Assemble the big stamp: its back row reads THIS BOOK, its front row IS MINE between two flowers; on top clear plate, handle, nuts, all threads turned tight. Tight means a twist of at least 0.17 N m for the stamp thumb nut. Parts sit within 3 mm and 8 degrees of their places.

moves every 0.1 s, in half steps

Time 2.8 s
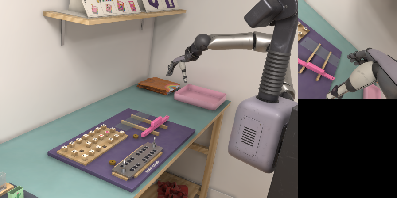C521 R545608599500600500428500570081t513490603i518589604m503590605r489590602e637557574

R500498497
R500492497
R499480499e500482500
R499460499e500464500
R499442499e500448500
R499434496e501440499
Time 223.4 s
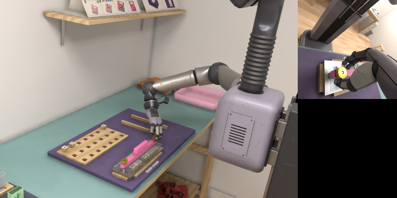C521 R527663560499600500540500408032t513517604i520561605m506562605r492534553e584591569

R499496498501346497500r500500503
R500496500501344497500r500500502
R499498498502344499500e449490484
R502496499502344499500
R501498497502346499500
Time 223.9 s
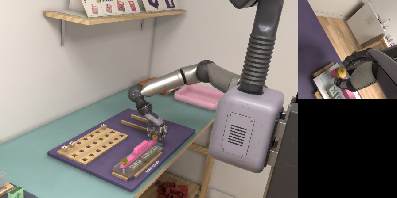C521 R527663560499600500599501489032t513517604i520562605m506562605r492534555e570589565

R500496500502346499500
R499498498502346499500
R499498498502346499500
R500498496500346500500e546474514
R500498496500350500500
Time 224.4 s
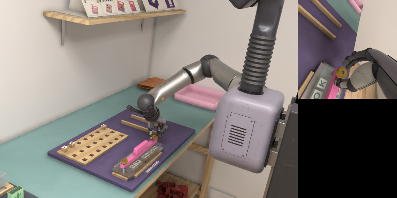C521 R527663561499600500560501580032t513517604i520562605m506562605r492534555e572583566

R500498496500352500500
R500498496502358499500
R500498496502364499500t500502500i499497500m500498500e601494517
R500500496502372499500t500505499i499499500m500499500
R500502496500382500500t500503500i500498500m500498500
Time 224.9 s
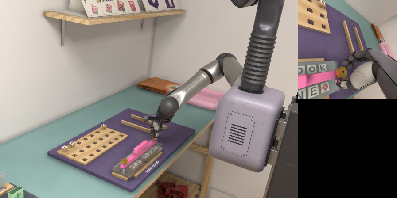C521 R527663561500600499473501596028t513520604i520561605m506561605r492534555e589581569

R500502496501404502500t500510500i500491500m500490500
R501502497501430502500t500501500i500499500m500499500
R501500497501460502500t500506499i499497500m499497500r500500499
Rt500498500i500495500m500501500r500500501
R499500498i500496500
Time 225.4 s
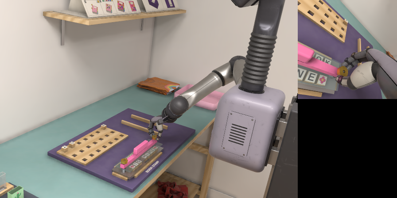C521 R527663560500600500438500579021t513523604i520555606m505557605r492534555e602582570

R499500498500498500500i501500500
Rt500504499i500499499m500498499r500500499
Rt500505499r500500497
R499498498500506500500t500507498i499498499m499497499
R500498500500534500500t501510498i499496499m499495499r500500497
R500498500500566500500t501514496i499493498m499493498
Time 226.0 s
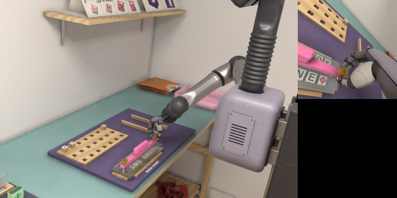C521 R527663560500600499441500581018t513525604i520555605m505556605r492534553e601582570

R500498500502592499500t501515495i499492498m500492497r500500498e412494501
R500498500502606499500t501516495i499491498m500492497r500500498
R502498499502610499500t501517494m500492497r500500498
R502498499502612499500t501519494m500491497r500500498
R501498497500612500500t502521492i498491497m500491497r500500498
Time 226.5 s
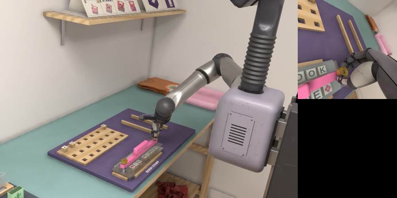C521 R527664561499600500503500600016t513525604i520553605m505555604r492534550e583581569

R501498497500612500500t502524491i498490496m500490496r500501498
R503498496500612500500m499490496
R503498496499610498500
R503498496499600498500e462524488
R503498496499588498500r499501499
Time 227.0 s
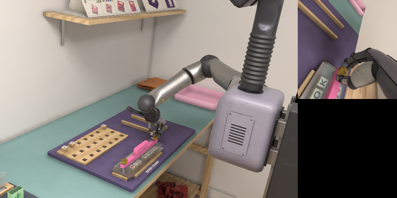C521 R527664561500600500570500571016t512525604i520553604m505555605r492535548e572584566

R502498495502578499500
R502498495500574500500
R502498495500572500500
R502498495500572500500
R502498495500572500500
